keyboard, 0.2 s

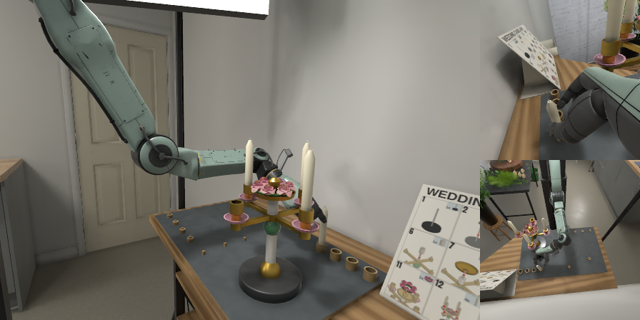R 250 296 731, 70 71 9, 13 0 -99, 20, tips 20 29 149, 20 83 150, 8 53 89, -13 49 80. Base. Camera 1277, 0 18 98, 100 -3 0

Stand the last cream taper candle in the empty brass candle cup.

> d10 f9 s2 x4 thumb 0 4 0 index 1 -4 0
